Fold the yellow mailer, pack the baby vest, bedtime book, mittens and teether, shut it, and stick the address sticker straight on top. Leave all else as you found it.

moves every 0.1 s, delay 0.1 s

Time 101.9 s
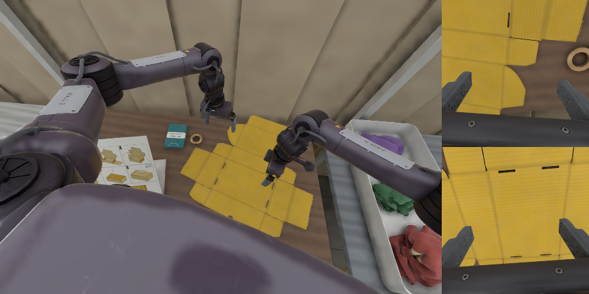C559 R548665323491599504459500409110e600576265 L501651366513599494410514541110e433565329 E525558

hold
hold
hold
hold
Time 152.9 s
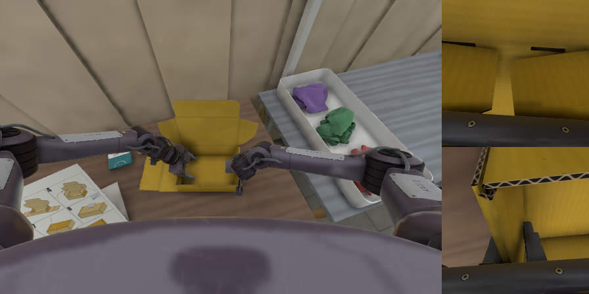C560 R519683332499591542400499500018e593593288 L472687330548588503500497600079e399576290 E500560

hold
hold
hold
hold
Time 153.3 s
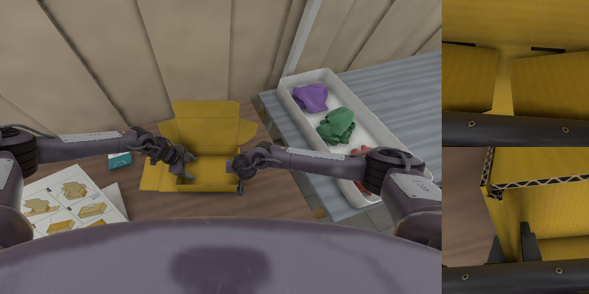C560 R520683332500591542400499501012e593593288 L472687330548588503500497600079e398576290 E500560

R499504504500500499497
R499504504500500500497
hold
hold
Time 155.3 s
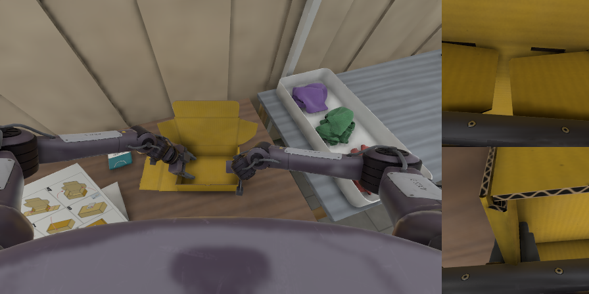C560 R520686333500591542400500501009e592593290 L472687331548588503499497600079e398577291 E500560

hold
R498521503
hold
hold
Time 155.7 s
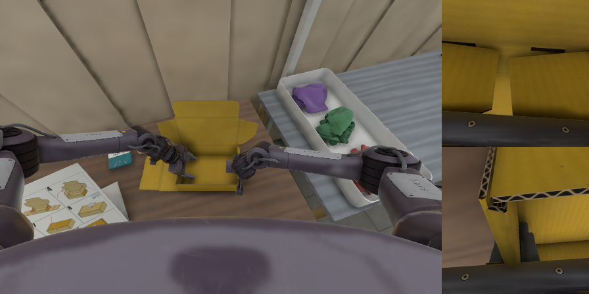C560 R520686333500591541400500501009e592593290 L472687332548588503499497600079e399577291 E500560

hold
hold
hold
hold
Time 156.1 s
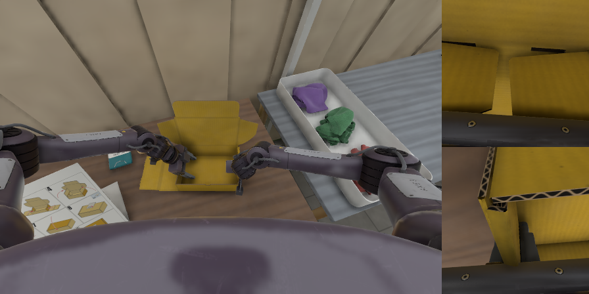C560 R520686333500591541400500501009e592593290 L472687332548588503499497600079e399577291 E500560

hold
hold
hold
hold
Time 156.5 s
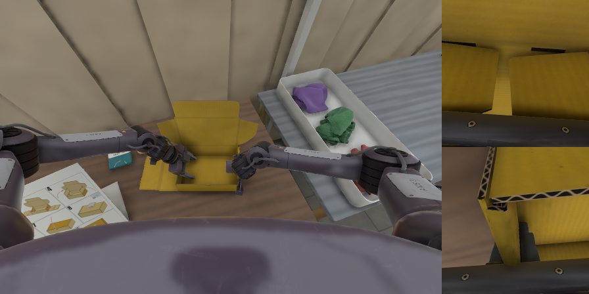C560 R520686333500591541400500501009e592594290 L472687332548588503499497600079e399577291 E500560

hold
hold
hold
hold
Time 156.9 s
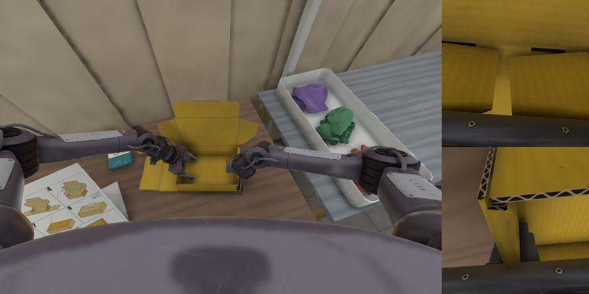C560 R520686333500591541400500501009e592594290 L472687331548588503499497600079e399577291 E500560

hold
hold
hold
hold
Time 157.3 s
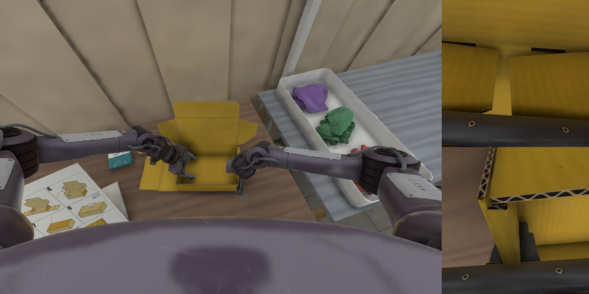C560 R520686333500591540400500501009e592594290 L472687331548588503499498600079e399577291 E500560

hold
L497507495497501503460
L496495493497501507460
L498476491498501511460e497481506
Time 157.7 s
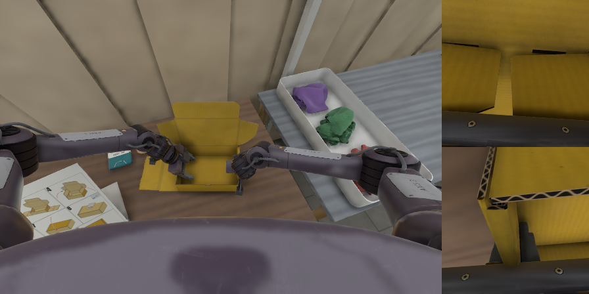C560 R521686332500592540400500501009e592593288 L471686328543590500500500600080e399575290 E500560

R498517504 L496459494499498515460e496472508
R499508504 L494455496497492514460e497474507
R500500504 L492458499495485512460e498479505
R505498504 L491461500495480509460e498482503
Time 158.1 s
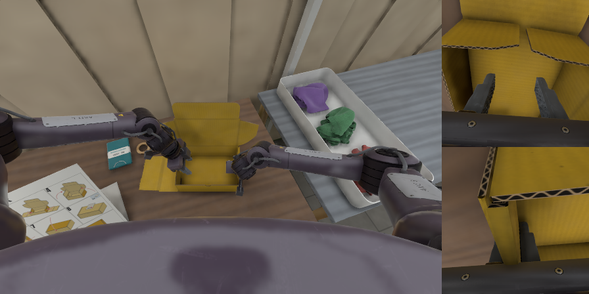C560 R521685331500592540400500500010e593593287 L469667325524597500487503599037e397564291 E500560

R514498501 L490467499495477507463
R525499497 L486481497496475506500
R533501497 L482496497497474504500
R536501498e523484492 L480503499497474503500
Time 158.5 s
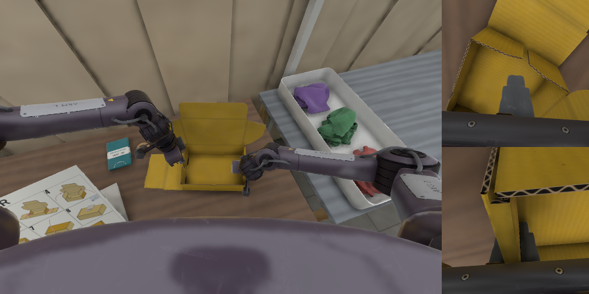C560 R530685331500591542400500501009e601589284 L463658324516599501451506587000e394561288 E500560

R534501499e521484492 L479504500497473504500
R528502500e516488493 L479504501497473504500
R520503500 L478504500497474503500
R511507500 L478504499497474503500
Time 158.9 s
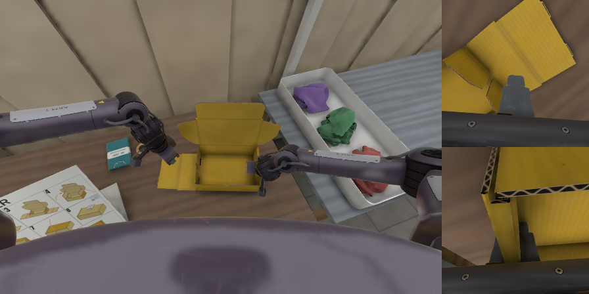C560 R542685331500591541400500501009e608584281 L453660325510600502420507560000e390561285 E500560

R504513500 L479505499497474503500
R502515499 L478506500498474503500
R502517499 L477510500498474503500
L475525500498477502500e499507496
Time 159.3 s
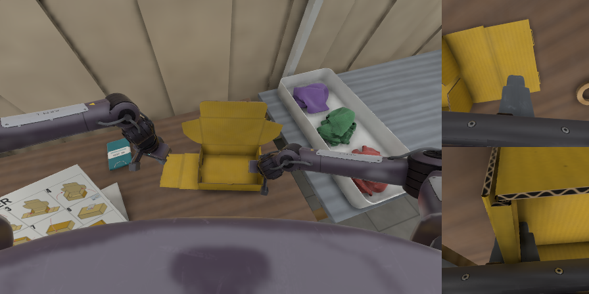C560 R543686332501591540400500502009e608584282 L443663325505600501403505523000e388563283 E500560

R502518498 L474537502498482501500
L479536502499488501500
L486526501500493501500
L493513500500497500500
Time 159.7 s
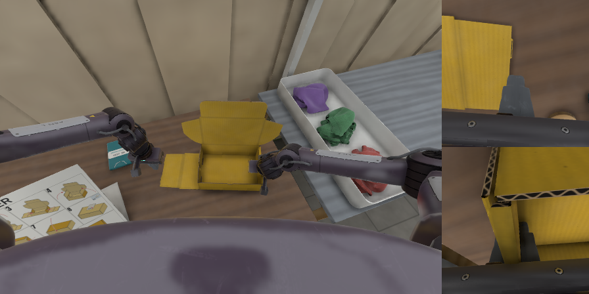C560 R543686332501591540400500502009e609584282 L434678326503600500400503502000e389568281 E500560

hold
hold
hold
hold
hold
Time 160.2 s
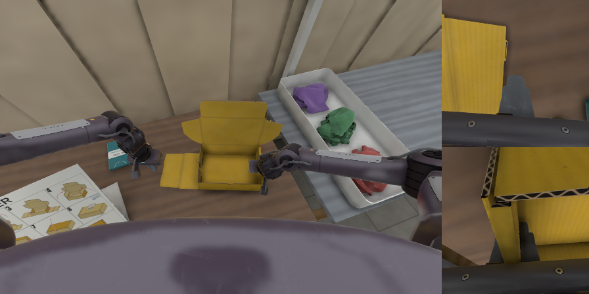C560 R543686332501591540400500502009e608585282 L433679326504600500400504501000e389568281 E500560

L502500501
L503500501
hold
hold
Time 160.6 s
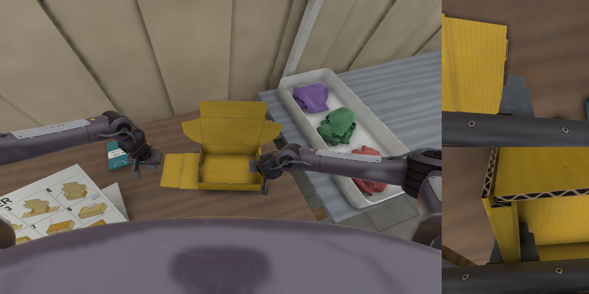C560 R543686332501591540400500502009e608585282 L433679326504600500400504501000e389568281 E500560

hold
L501514507500500502500
L500526513500501504500
L501525510
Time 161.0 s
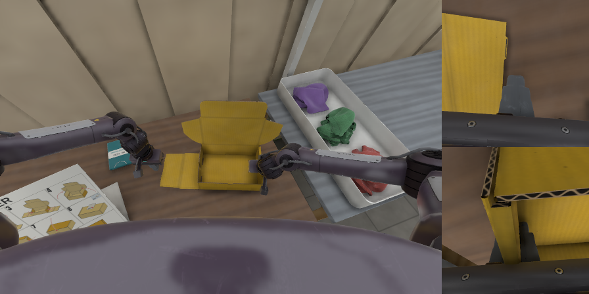C560 R543686332501592540400500502009e608585282 L433685329501600500400501502000e393572285 E500560

L503517504
L504510500
L505504500
L510503500
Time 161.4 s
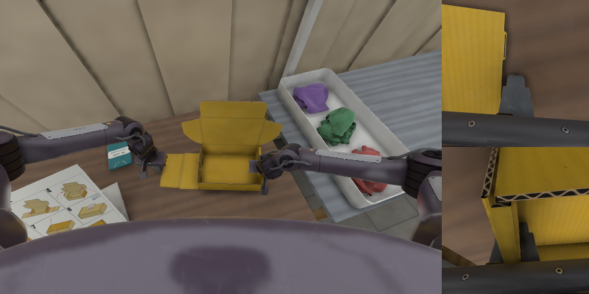C560 R543686333501592540400500502009e608585282 L434689330500600500400500502000e395574286 E500560

L515502499
L515501499e505500505
L508498500
L508490500
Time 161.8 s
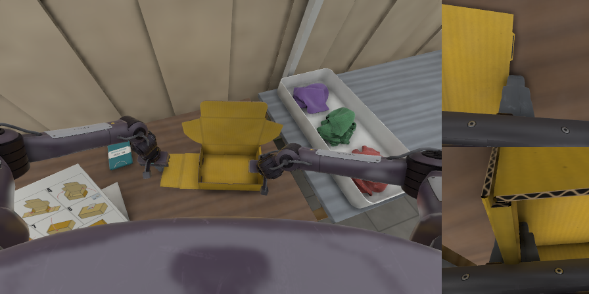C560 R543686332501592540400500502009e609585282 L436689330499600500400499502000e397574287 E500560

L510481500
L514476500
L518476500
L522481500
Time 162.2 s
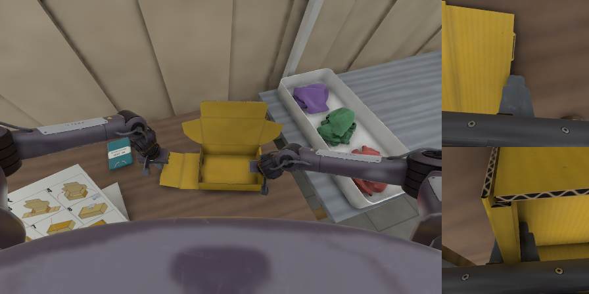C560 R543686332501592540400500502009e609585282 L439680329499600500400499502000e395571287 E500560

L525488500
L531489500
L535488499
L534486499500501494500
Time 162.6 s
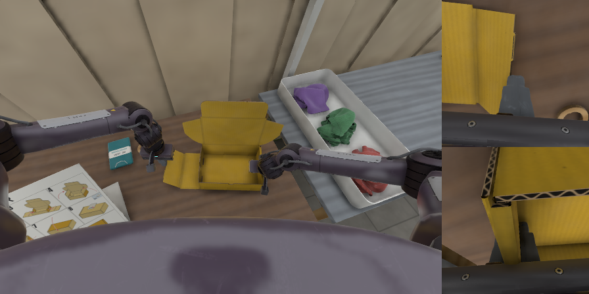C560 R544686333501592540400501502009e609585283 L447673330498600500400498502000e398570290 E500560

L529486499500501492500e498496500
L524484500500500491500e495494498
L525480500500500490500e495495497
L526480499500500489500e496496497
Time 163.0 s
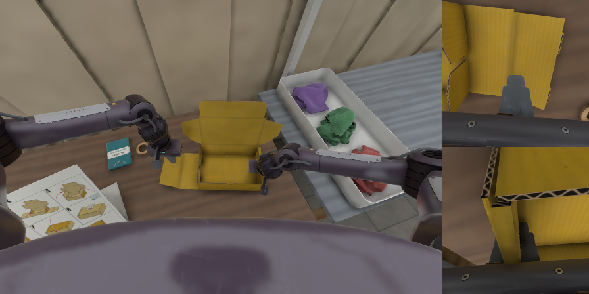C560 R542686332500592540400500502009e608584282 L457665329511599500401511502000e395567289 E500560

L526484499500500490500
L517491500500500494500
hold
hold
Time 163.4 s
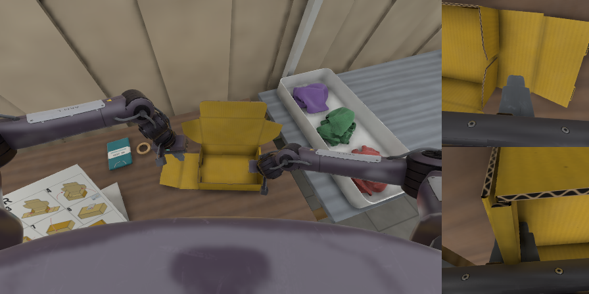C560 R543686332501592540400500502009e608585282 L464661329520598500402520502000e395567289 E500560

hold
hold
hold
L501501500
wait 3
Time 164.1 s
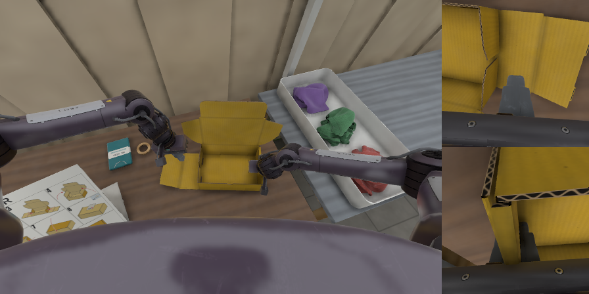C560 R543686332501592540400500502009e608585282 L464661329520598500402520502000e395567289 E500560

L488503501500500501500
L473505501500500504500
L458507501500500506500
L448510502500500508500
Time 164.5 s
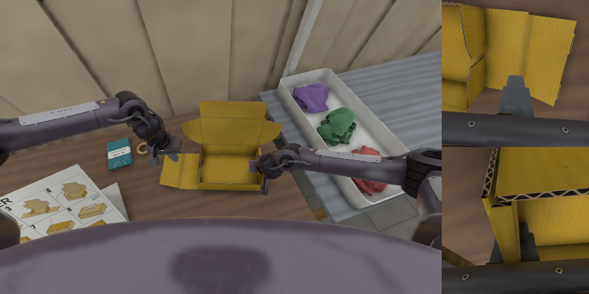C560 R543686332501592540400500502009e608585282 L453663329515599500401515502000e391566285 E500560

L449521502500500508500
L458533501500500506500e497504495
L473545501
L488549502
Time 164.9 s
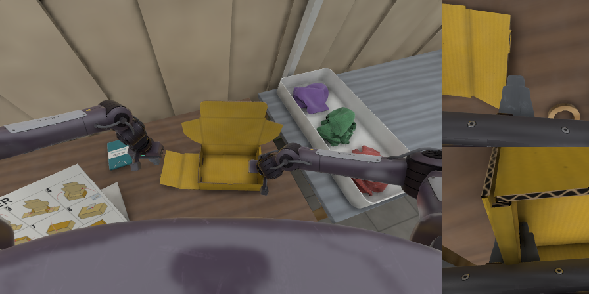C560 R543686332501592540400500502009e608585282 L434677330507600500400507502000e389568282 E500560

L498538500500500499500
L504521500500500498500
L510509500500500497500
L515502499500500496500
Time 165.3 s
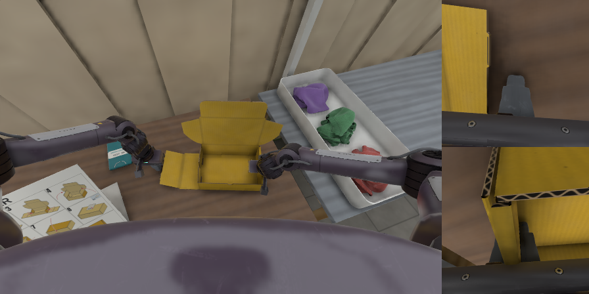C560 R543686332501592540400500502009e608585282 L435688329510599499401510502000e393574283 E500560

L519497500500500494500
L523495500500500492500
L526495500500500490500
R502516499 L528497499500500489500e501501501
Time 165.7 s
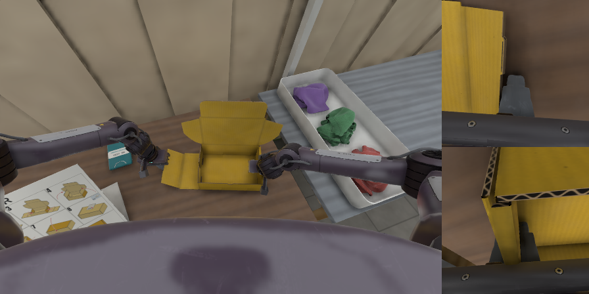C560 R543686332501592540400500502009e608585282 L444687329522598499402522502000e392575282 E500560

L526498500500500490500e501501500
L522498500500500491500
L515500499500500494500
L510499500500500497500
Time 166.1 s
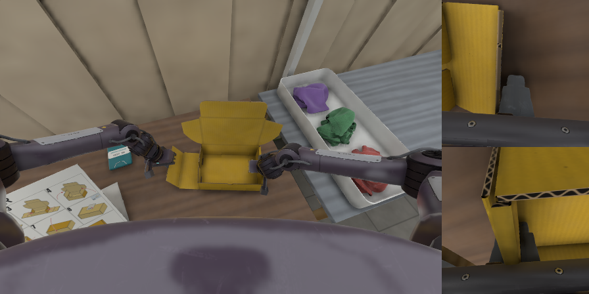C560 R543686332501592540400500502009e608585282 L453686329535594500406535502000e393576282 E500560

L508496500
L506492500
L506489500500500501500
L507488500500500502500
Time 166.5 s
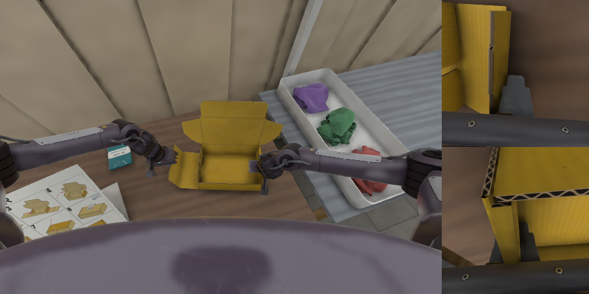C560 R543686332501592540400500502009e608585282 L455683329535594500406535502000e392575282 E500560

L507486500500500503500
L509483500500500504500
L511482500500500505500
L513482500500501505500
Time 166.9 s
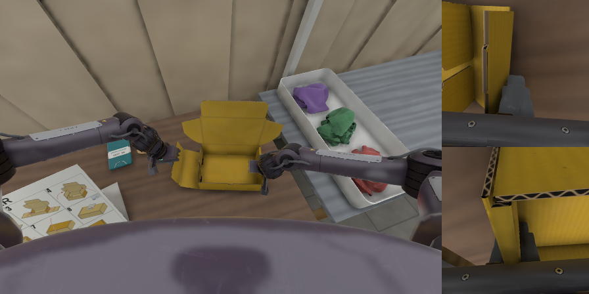C560 R543686332500592540400500502009e608584282 L458676329530595500405530502000e392573283 E500560

L513482501500501504500
L513483501500500504500
L514484501500500504500e507493511
L513486500500500503500
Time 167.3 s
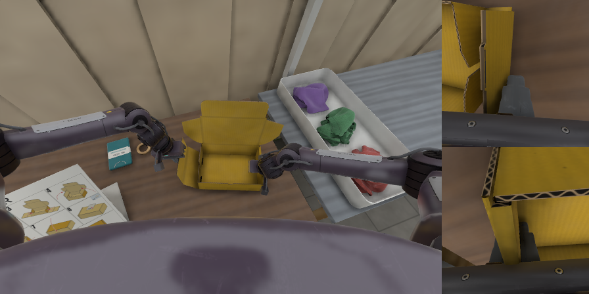C560 R543686332500592539400499501009e608584282 L463669329524597500403524502000e395570287 E500560

L509491500
hold
hold
hold
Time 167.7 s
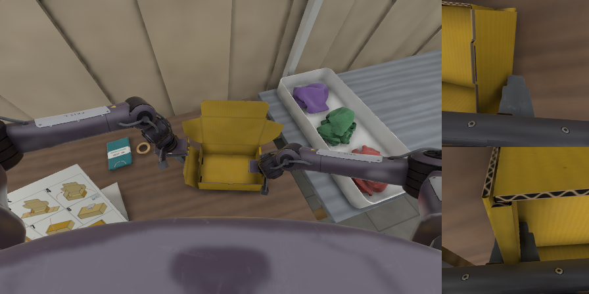C560 R543686332500592540400499501009e608584282 L465666329522597500403522502000e396569289 E500560

L504497500499500496540
L508493500499500492540
L507493500500500490540
L505496500500500489540
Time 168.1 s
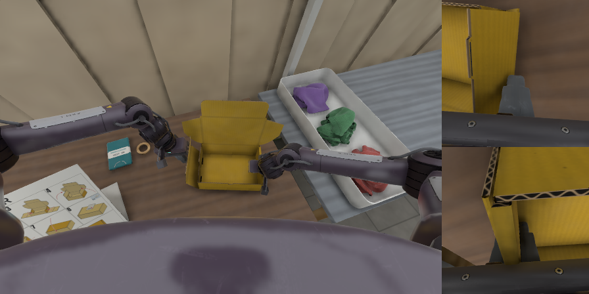C560 R543686332500592539400499501009e608584282 L467664329532595499405532502006e393569286 E500560

L509500500500500488540
L514503501500500487540
L523505500500500487536
L530507499499500488500
